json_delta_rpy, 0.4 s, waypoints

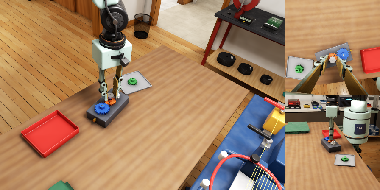R 547 -407 106, 0 0 -100, -96 28 0, 38. Camera 73 -873 736, 61 39 -68, 64 -76 13

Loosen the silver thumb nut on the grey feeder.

{"arm": {"position": {"x": 0.3, "y": -0.4, "z": -0.6}, "rotation": {"roll": 0.0, "pitch": 0.0, "yaw": -37.9}}}
